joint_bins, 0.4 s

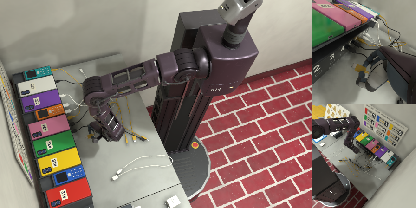R joints -6 78 -75 99 43 -62 -138, 26 -485 44, 7 -32 -95, -97 -25 2, 6, tips 15 26 90, 15 50 92, 6 38 53, -9 36 47, -18 35 43. Torso joints 841. Base. Camera 720 -540 1450, -48 23 -84, 24 96 12

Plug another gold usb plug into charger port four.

126 115 129 87 140 143 126 0 128 131 126 129 126 126 128 128 128 128 128 128 128 128 128 128 128 128 128
